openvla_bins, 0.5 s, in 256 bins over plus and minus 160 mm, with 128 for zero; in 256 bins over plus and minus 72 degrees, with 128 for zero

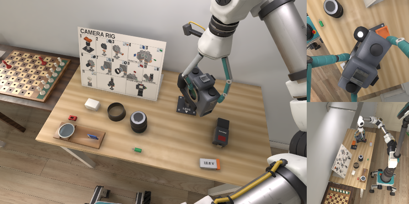R 147 -55 566, -4 55 83, 91 -33 26, 113, tips 0 -25 195, 75 32 201, -75 32 201. Base. Camera 767, 2 -53 -85

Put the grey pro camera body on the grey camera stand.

137 99 142 128 107 97 142 128 128 128 128 128 128 128 128 128 128 128 128
